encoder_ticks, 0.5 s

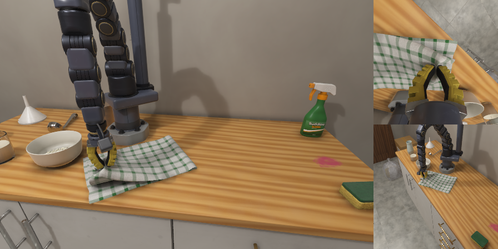R joints 33 12 1 34 -10 3 -13, 249 -163 986, 0 0 -100, -20 -98 0, 3. Camera 713 -247 1297, -71 55 -43, 61 79 0
2423,2184,2056,2437,1939,2077,1901,3

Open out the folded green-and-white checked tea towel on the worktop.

2352,2120,2064,2440,1970,2138,1935,5
